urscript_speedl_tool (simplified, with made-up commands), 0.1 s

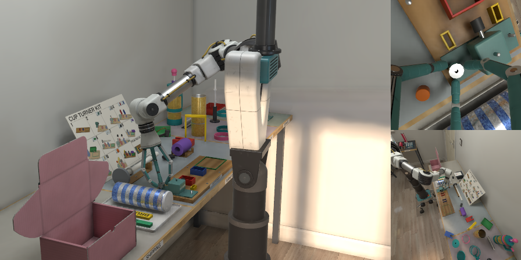R -126 825 1995, 24 97 -10, 13 -14 -98, 31, tips 0 -22 200, 19 11 199, -19 11 200. Base. Camera 869, 0 30 96, 100 0 0

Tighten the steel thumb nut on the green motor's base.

speedl(in_tool([-0.003, -0.003, 0.008, 0.00, -0.02, -2.15]), a=5)
rq_move(210)
set_thumb([0.000, 0.000, 0.000])
set_index([0.000, 0.000, 0.000])
set_middle([0.000, 0.000, 0.000])
set_base([0.000, 0.000, 0.00])
